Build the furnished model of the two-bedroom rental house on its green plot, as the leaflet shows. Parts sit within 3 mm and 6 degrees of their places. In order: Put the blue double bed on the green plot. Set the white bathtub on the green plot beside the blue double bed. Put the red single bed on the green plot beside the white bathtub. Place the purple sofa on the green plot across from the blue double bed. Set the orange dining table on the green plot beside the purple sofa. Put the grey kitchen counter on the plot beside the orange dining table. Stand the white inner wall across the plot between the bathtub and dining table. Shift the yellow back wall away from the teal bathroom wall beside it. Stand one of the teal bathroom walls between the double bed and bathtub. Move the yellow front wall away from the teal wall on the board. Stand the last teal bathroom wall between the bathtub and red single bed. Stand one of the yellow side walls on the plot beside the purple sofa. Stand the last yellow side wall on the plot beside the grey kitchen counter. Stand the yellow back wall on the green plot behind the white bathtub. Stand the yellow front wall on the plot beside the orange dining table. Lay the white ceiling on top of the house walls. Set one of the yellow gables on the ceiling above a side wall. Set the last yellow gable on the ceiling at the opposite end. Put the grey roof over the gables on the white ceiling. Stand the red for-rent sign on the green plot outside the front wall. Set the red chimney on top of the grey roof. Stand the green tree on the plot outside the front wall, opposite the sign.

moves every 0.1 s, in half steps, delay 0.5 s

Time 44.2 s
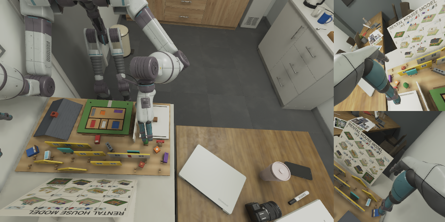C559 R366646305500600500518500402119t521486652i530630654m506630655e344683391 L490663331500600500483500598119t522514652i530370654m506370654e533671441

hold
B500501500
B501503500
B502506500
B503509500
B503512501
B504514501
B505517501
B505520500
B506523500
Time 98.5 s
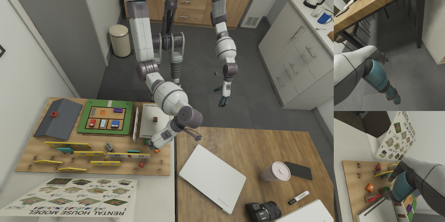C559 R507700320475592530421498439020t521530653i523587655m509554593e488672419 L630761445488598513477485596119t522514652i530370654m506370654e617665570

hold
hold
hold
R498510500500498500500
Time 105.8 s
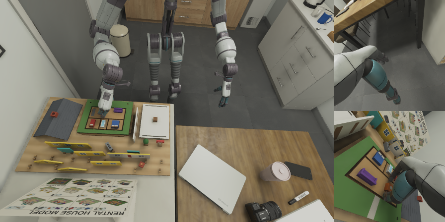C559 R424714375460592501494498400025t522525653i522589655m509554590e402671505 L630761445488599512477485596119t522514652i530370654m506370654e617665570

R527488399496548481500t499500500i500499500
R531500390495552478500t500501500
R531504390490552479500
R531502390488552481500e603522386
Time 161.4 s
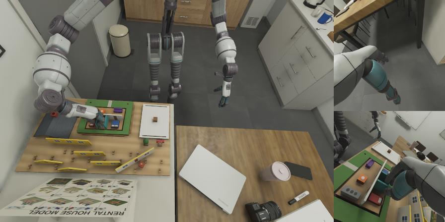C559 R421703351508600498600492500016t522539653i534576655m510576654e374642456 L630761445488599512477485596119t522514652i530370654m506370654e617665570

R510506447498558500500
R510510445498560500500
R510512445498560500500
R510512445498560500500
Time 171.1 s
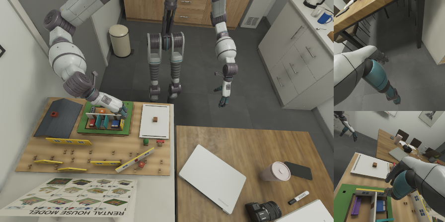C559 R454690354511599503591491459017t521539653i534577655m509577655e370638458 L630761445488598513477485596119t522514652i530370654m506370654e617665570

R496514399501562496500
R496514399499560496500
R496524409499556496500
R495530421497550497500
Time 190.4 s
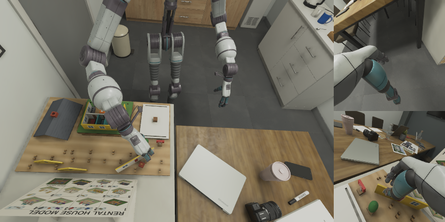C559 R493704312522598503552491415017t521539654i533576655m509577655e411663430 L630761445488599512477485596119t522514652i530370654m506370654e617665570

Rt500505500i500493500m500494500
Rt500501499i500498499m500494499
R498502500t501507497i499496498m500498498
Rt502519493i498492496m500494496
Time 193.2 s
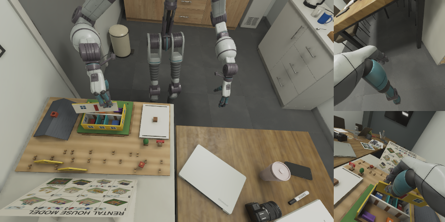C559 R441676370519595475507474404000t521548653i534567655m510569654e382654507 L629761445488599512477485596119t522514652i530370654m506370654e617665570

R500600500
R500568500
R502532502
hold
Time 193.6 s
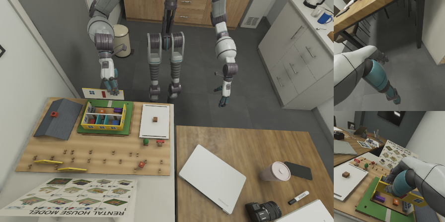C559 R445683390514594471499470404000t521548653i534567655m510568654e399657536 L630761445488599512477485596119t522514652i530370654m506370654e617665570

Rt504527489m498487493
hold
R498500498
R497502493496504499500
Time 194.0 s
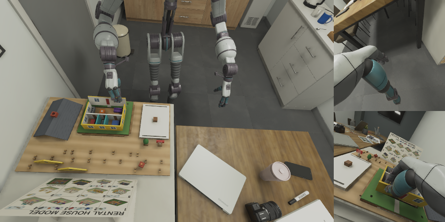C559 R445701391515595471499471404000t521548653i534567655m510569654e407660541 L629761445488599512477485596119t522514652i530370654m506370654e617665570

R498502489494506501500
R498502489496506501500
R499502494
R499506496500502500500
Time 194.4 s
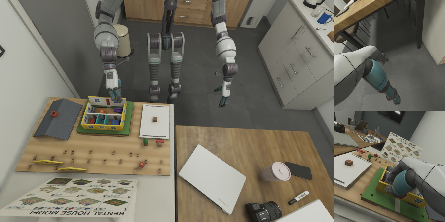C559 R446701391515595471499471404000t521548653i534567655m509568654e407660541 L630761445488599512477485596119t522514652i530370654m506370654e617665570

R500508498500504500500
R500508500
R502508502
R499506504500498502500
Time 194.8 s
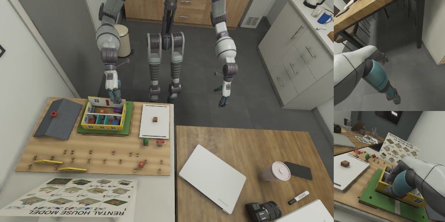C559 R445702389513594468495468405000t521548653i534567655m509568654e411663542 L630761445488598512477485596119t522514652i530370654m506370654e617665570

R499502504500496500500
R500498502502496500500
R501500496506500499500
R505500487516500500500
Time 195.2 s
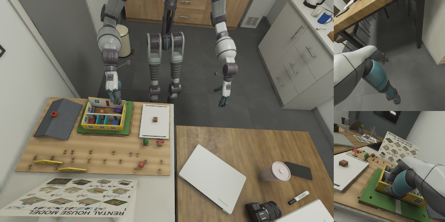C559 R445703388513594468494468405000t521548653i534567655m509568654e414664542 L630761445488599512477485596119t522514652i530370654m506370654e617665570

R504502480525500499500
R501502476529502500500
R499506477529502500500
R499504487518500500500
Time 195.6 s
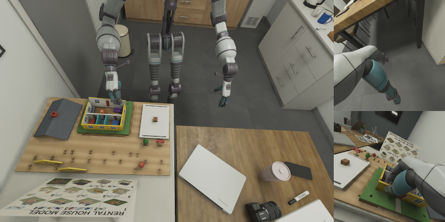C559 R445704389513594469496469405000t521548653i534567655m509568654e412663542 L629761445488599512477485596119t522514652i530370654m506370654e617665570

R497504497507500497500
R496506501501500494500
R494504501499500494500
R496502499
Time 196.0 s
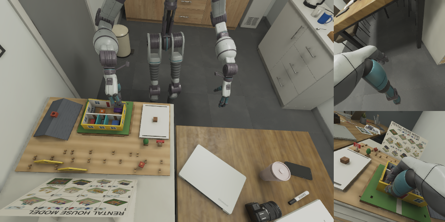C559 R446705385514598488494489401000t521548653i534567655m509568654e405667526 L629761445488599513477485596119t522514652i530370654m506370654e617665570

hold
hold
hold
R498500500t503521492i498490496m499490495
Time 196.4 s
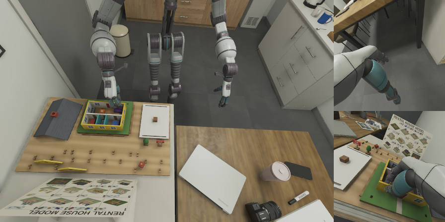C559 R445706385516598491494492400000t521548653i534567655m509568654e404667524 L630761445488598512477485596119t522514652i530370654m506370654e617665570

Rt501507498i499497499m499497499
R498500500t500499500i500501500m500501500
R498498502
hold
Rt500500499i500501500m500501500
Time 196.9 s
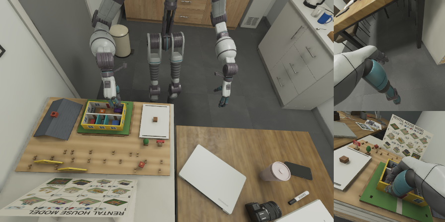C559 R445706385517598491494492401000t521548653i534567655m509568654e403666525 L630761445488598512477485596119t522514652i530370654m506370654e617665570

R500498500t500498500i500503500m500503500
R500492498t500494500i500508500m500506500
R502464498i500506500
R502442500t500497500i500503500m500502500
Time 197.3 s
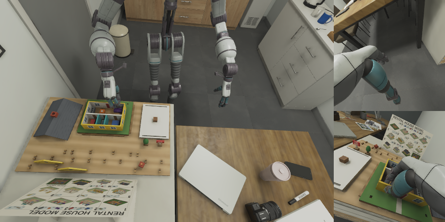C559 R444706385517598491494492401004t522545653i534569655m509570655e403666525 L630761445488598512477485596119t522514652i530370654m506370654e617665570

R502456500
R502484500
hold
hold
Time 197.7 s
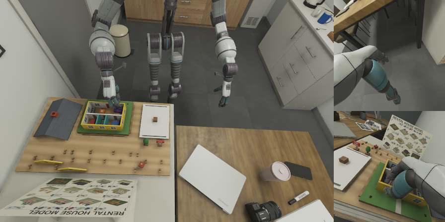C559 R445703385517598491494491401014t521541653i534576655m510576655e402666524 L630761445488598512477485596119t522514652i530370654m506370654e617665570

hold
Rt500495502i500508502m499496497
Rt499479503i498525503m498483482
Rt500463502i493540501m498479461
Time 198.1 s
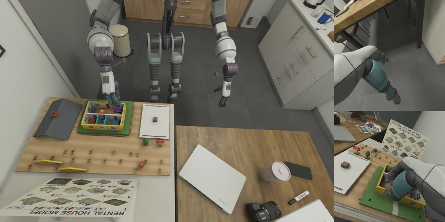C559 R445697385517598491494492401015t521540653i534576655m510576655e401665523 L630761445488598512477485596119t522514652i530370654m506370654e617665570

Rt501459498i489541496m499487451
Rt501467495i492527495m501498463
Ri494513496m501500481
Rt500492498m501500492
hold
R500498500t500501500i500498500
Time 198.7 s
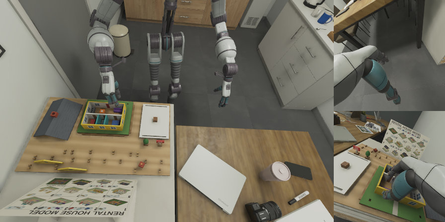C559 R445697385517598491494492401040t521519657i531602658m507558632e400665523 L630761445488599512477485596119t522514652i530370654m506370654e617665570

R504492499t500505502i500495502
R511488496t500508501i500493502
R522488493502500502500t500510501i500491501
R531490489t500512500i500490500
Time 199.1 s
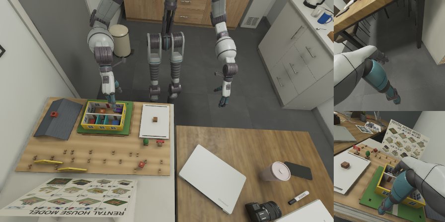C559 R445697385517598491494492401085t522486652i521630653m508554593e400665523 L630761445488599512477485596119t522514652i530370654m506370654e617665570

R538494486502500502500i500490500
R540498486501500504500i500490500
R542500487503500505500t500502498i500490500
R542502487t500505500i500490500
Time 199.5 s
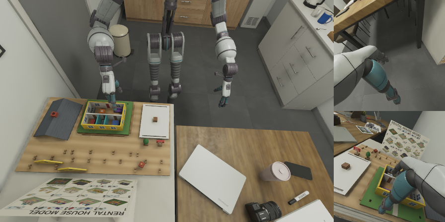C559 R446695384517598491494492401077t521492653i521623655m509555593e401667520 L630761445488599512477485596119t522514652i530370654m506370654e617665570

R540504486502502502500t500508500i500490500
R540506486501502504500t500510500i500489500
R540508486501500504500t500511500i501489500
R542510487503500503500t500511500i501489500
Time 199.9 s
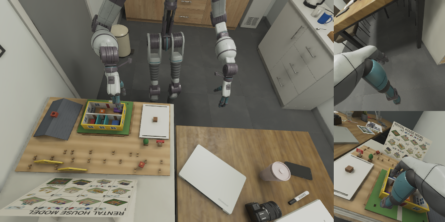C559 R454694381514599492494493400058t522503653i521609655m509555593e405672513 L630761445488599512477485596119t522514652i530370654m506370654e617665570

R542510487503500503500t500511500i501495500
R540510486501500504500t500510500i500496500
R540510486501500504500t500505500i500499500
R540508486t500504499i501491499m500500499
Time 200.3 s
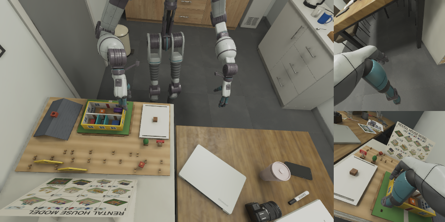C559 R463695379512599493493494400042t522512653i521595655m509555593e411677507 L630761445488599512477485596119t522514652i530370654m506370654e617665570

R540508486502500502500t500499500i500499500m500500501
R540510486503500505500t500502500m500500501
R542510487t500505500i500497500m500499500
R542508487502500502500t501514498i502487497m500500496
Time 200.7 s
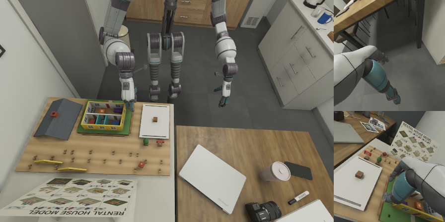C559 R471697376509599495493495400026t522524653i523588655m509554593e416680502 L630761445488599513477485596119t522514652i530370654m506370654e617665570

R540510486501502504500t500501500i500501500m499500500
R540508486501502504500m500500501
R540508486501500504500t499495501m500500502
R542510487502500502500
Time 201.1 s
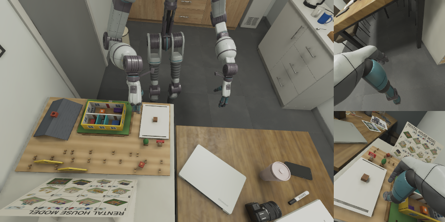C559 R479699373507600496493497400022t521527653i523585655m509554593e423684496 L630761445488599512477485596119t522514652i530370654m506370654e617665570

R542510487502500502500
R540510486502500502500
R538516488501500504500e526506475
R533522489501500504500
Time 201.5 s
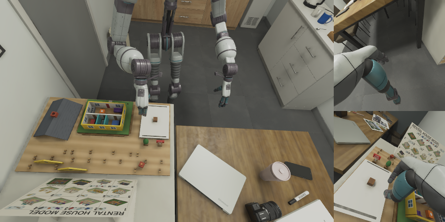C559 R488702370504600497493498400016t522532653i523583654m508554592e431688490 L630761445488599512477485596119t522514652i530370654m506370654e617665570

R522528493
R513528497
R504518499
hold
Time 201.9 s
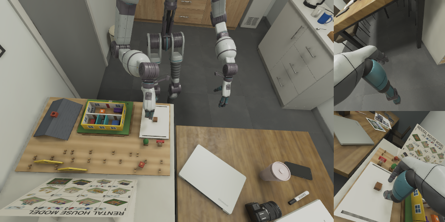C559 R496704368502600499493499400019t521530653i523585655m508554593e439690485 L630761445488599512477485596119t522514652i530370654m506370654e617665570

hold
R498510500
R498520500
R500524500
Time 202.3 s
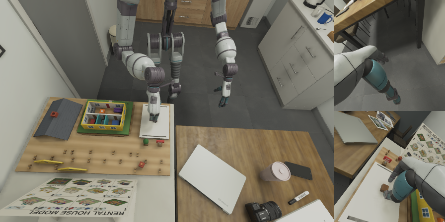C559 R502709366500600500493500400019t521530653i523585655m508554593e442691483 L630761445488598513477485596119t522514652i530370654m506370654e617665570

R500522500t500502500i500499500
R500516500t500506500i500496500
R500512500
R500506500t500505500i500496500
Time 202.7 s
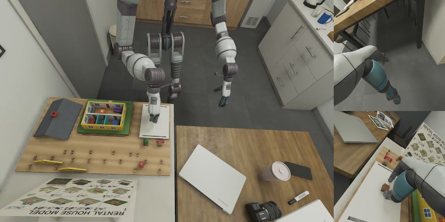C559 R502711366500600499493499400019t521530653i523585655m508554593e442691483 L630761445488599512477485596119t522514652i530370654m506370654e617665570

Rt500504500i500496500
R500500500t500501500i500496500
Rt500502499
Rt501509497i502492497m500500497
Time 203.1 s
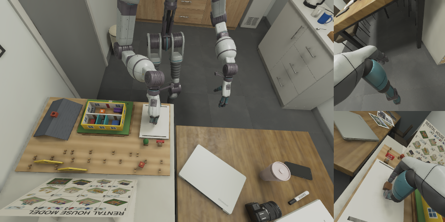C559 R502715366500600499493499400016t521533653i523584655m508554593e442691485 L630761445488598512477485596119t522514652i530370654m506370654e617665570

Rt501515496i502486496m500499496
R500496500t501516496i502486496m500500496
R500480500i502486496m500500496
R498458500i502485496m500500496
R488430499502492500500m500500496e480494469
